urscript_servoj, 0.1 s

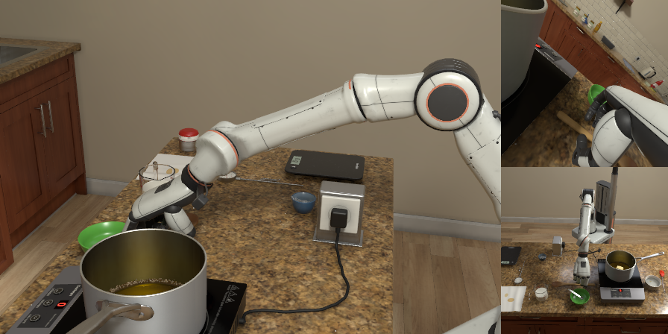R joints -40 32 84 -6 31 -16, 611 497 19, 4 -4 -100, 69 72 0, 19, tips 24 38 155, 24 95 157, 8 62 105, -14 57 94, -31 55 84. Torso joints 469. Camera -383 919 696, 77 -50 -40, -54 -84 2
servoj([-0.7064, 0.5626, 1.4630, -0.1043, 0.5416, -0.2864])
rq_move(219)
set_thumb([0.024, 0.038, 0.155])
set_index([0.024, 0.095, 0.157])
set_middle([0.008, 0.062, 0.105])
set_ring([-0.014, 0.057, 0.094])
set_little([-0.031, 0.055, 0.084])
set_torso([0.469])

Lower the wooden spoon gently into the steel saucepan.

servoj([-0.7071, 0.5711, 1.4620, -0.0953, 0.5392, -0.2889])
set_middle([0.008, 0.062, 0.106])
set_little([-0.030, 0.056, 0.084])
